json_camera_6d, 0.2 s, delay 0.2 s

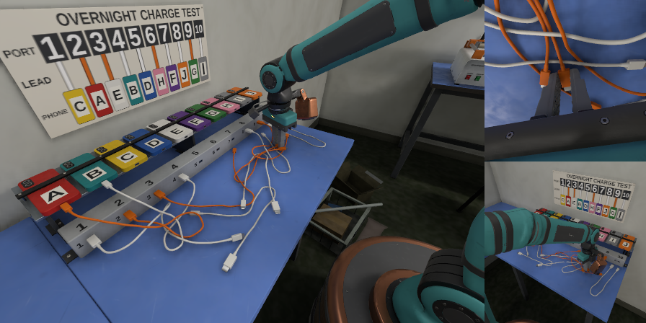R 124 -66 732, 10 76 64, -56 -49 67, 15. Camera 403, -2 -80 -59
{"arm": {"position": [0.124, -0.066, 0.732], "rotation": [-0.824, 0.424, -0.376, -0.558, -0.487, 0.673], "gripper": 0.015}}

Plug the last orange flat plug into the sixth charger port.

{"arm": {"position": [0.124, -0.066, 0.732], "rotation": [-0.824, 0.425, -0.375, -0.558, -0.486, 0.673], "gripper": 0.025}}
